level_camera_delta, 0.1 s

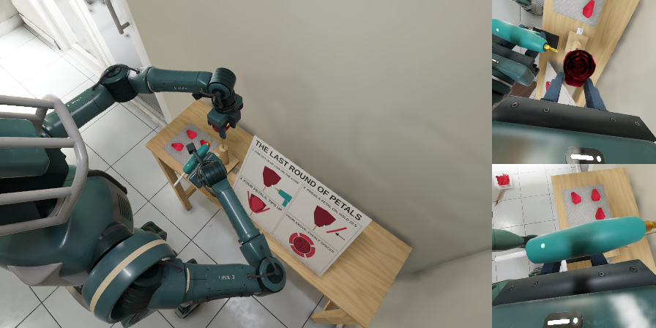R -174 911 466, -36 78 51, 64 -19 74, 44. L -67 792 538, 0 100 0, 59 0 81, 39. Base. Camera 1062, -1 89 46, 100 1 0

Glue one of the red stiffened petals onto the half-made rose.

R500499500500500500499 L501499499500500499499 B500500500
